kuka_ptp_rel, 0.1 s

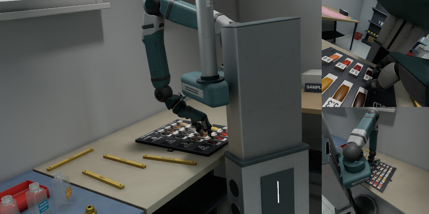R joints -43 57 127 43 -156, 195 87 52, 0 -33 -94, -91 -40 14, 13, tips 15 27 124, 15 66 125, 6 44 66. Torso joints 799. Base. Camera -1137 708 582, 92 -31 -26, -34 -93 -11

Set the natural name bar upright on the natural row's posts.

PTP_REL {A1 -1.83, A2 -0.19, A3 -0.85, A4 0.99, A5 8.41}
GRIP(13.2)
SET_index({index_x 0.2, index_y 0.9, index_z 0.0})
SET_middle({middle_x 0.0, middle_y -2.7, middle_z 3.4})
